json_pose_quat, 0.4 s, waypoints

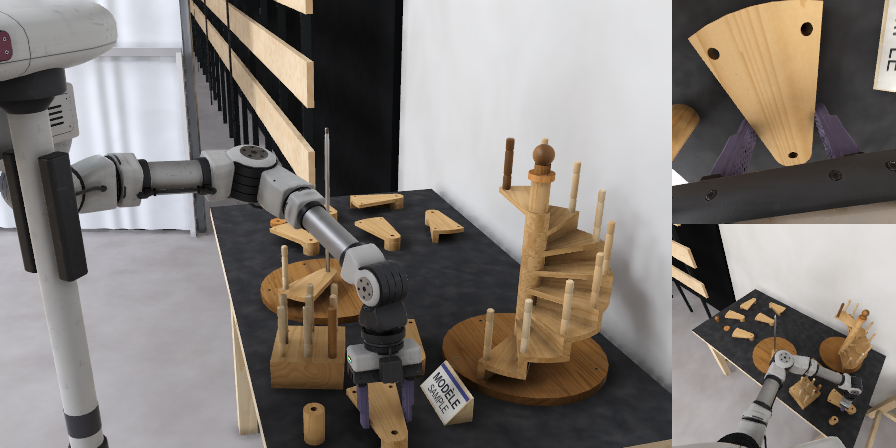R 393 -530 35, -12 -10 -99, 65 -76 0, 60. Base. Camera -509 -901 746, 83 42 -36, 45 -89 0
{"arm": {"position": [0.393, -0.530, 0.035], "rotation": [0.028, 0.936, 0.345, -0.072], "gripper": 0.060}, "base": [0.000, 0.000, 0.000]}

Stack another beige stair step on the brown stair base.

{"arm": {"position": [0.403, -0.522, 0.081], "rotation": [0.024, 0.952, 0.297, -0.074], "gripper": 0.051}}
